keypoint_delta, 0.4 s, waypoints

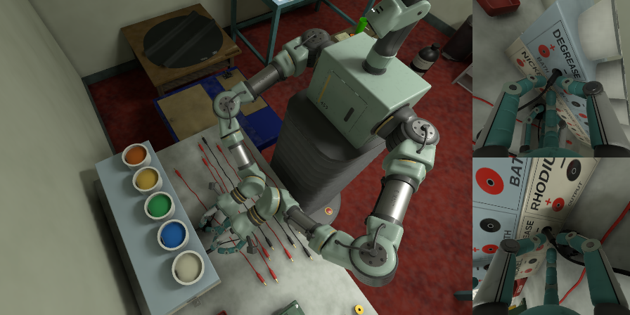R -91 942 236, -73 46 -51, 46 88 14, 20, tips 0 -18 147, 16 9 147, -15 9 146. L -40 851 148, -72 55 -43, -48 -83 -28, 20, tips 0 18 146, 15 -9 147, -16 -9 147. Base. Camera 1788, 2 88 48, 100 -2 0

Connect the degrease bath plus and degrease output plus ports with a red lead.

R573436549501503502497495501t500500500i499500500m500500500 L550461543524508471520506479t500500500i500500500m499500500
